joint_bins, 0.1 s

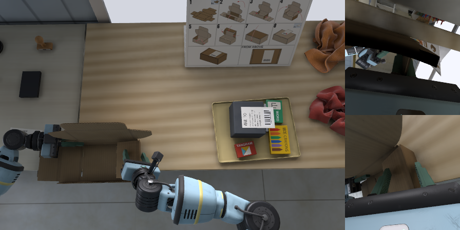R joints 101 40 -82 124 37 -71 103, 535 -81 71, 62 30 -72, -11 -88 -46, 55. L joints 75 32 -43 70 126 -70 99, 586 118 42, -1 -98 -21, 100 0 -5, 2. Torso joints 343. Base. Camera 412 -212 1023, 27 0 -96, -1 -100 0

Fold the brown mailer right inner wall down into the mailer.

133 120 122 122 133 117 115 105 128 128 128 128 128 128 128 1 128 128 128 128
